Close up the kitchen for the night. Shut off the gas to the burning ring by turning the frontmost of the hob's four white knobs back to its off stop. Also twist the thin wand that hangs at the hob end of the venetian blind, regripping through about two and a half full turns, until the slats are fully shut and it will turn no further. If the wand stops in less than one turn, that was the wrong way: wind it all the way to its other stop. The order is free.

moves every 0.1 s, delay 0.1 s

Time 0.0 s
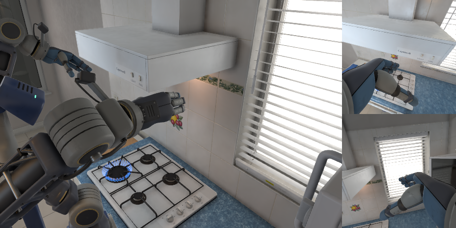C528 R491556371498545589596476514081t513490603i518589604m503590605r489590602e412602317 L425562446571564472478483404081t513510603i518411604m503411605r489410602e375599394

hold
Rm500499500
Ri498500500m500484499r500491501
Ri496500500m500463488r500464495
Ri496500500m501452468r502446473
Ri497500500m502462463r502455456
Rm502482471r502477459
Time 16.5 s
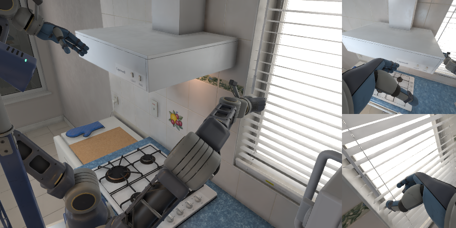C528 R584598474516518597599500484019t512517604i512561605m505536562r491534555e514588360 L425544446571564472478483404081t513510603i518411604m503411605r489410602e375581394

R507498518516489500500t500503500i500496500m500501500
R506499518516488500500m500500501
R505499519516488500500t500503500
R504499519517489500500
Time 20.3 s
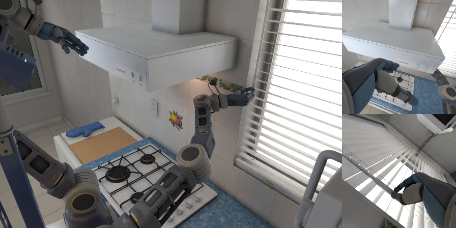C528 R585597492581474553555500416000t514535603i514547604m505537559r491534552e514628413 L425544446571564472478483404081t513510603i518411604m503411605r489410602e375581394

R502499501500511501500
R502499499500507500500
R502500497t500502500r500500501
R502500497500501500500
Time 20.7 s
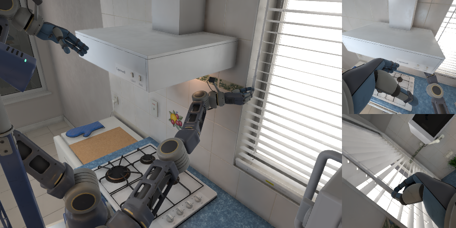C528 R585597492586474544546500411000t514535603i514547604m505537559r491534552e502631423 L425544446571564472478483404081t513510603i518411604m503411605r489410602e375581394

hold
hold
hold
R505500499500497500500t500501500i500498500
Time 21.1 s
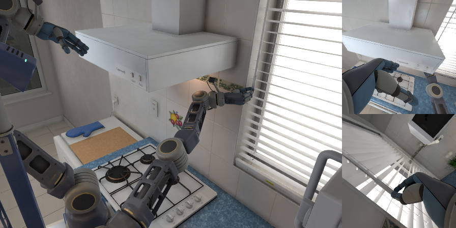C528 R585597492586474544545500411000t514535603i514547604m505537559r491534553e501632424 L425544446571564472478483404081t513510603i518411604m503411605r489410602e375581394

R506500500500492500500t500500499i500499500
R507500498500487500500t500497500i500502500
R507500498500484500500t500495501i500504500
R507500498500483501500t499490501i499507500m500500501r500500501
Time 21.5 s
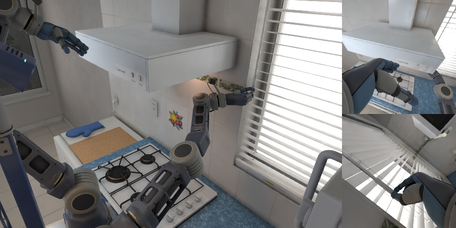C528 R586597492577474557560500420000t515532603i514550604m505537559r491534553e517627409 L425544446571564472478483404081t513510603i518411604m503411605r489410602e375581394

R506500498500479501500t498489501i499508500m500500502r500500502e533495459
R504499496500474500500t498491501i499507501e536498451
R503498495500470500500t499495501i500502501m500500502
R502497496500470500500t500499501r500500501
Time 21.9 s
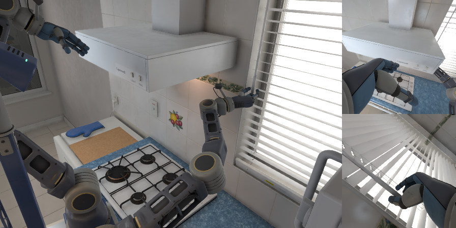C528 R588597492552474581584500446014t513521605i513558605m505537561r491534554e531626390 L426544446571564472478483404081t513510603i518411604m503411605r489410602e375581394

R502498497500470500500t500501500i500498500
R503499497500469500500m500500501
R503499497500469499500
R503498498500470499500
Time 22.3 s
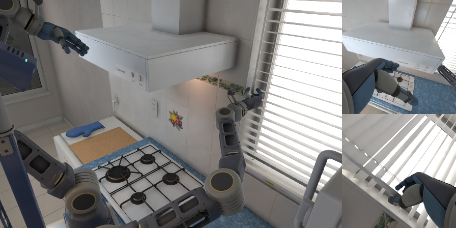C528 R588597492511474596599500488012t513522605i513556605m505537562r491534555e538627374 L426544446571564472478483404081t513510603i518411604m503411605r489410602e375581394

R503499499500473500500
R502499499500476500500
R501499499500483500500
hold
